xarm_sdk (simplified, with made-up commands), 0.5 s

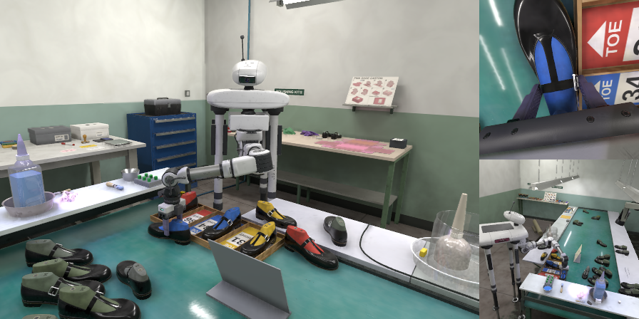R 614 -350 741, 0 0 -100, -79 61 0, 62. Base. Camera 1774 -180 1326, -97 8 -24, 8 100 2
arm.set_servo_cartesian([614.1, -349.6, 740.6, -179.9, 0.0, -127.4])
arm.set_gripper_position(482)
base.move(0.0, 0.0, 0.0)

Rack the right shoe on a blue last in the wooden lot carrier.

arm.set_servo_cartesian([614.4, -350.5, 770.0, -179.9, 0.0, -127.4])
arm.set_gripper_position(409)
base.move(-0.1, 0.1, 0.0)
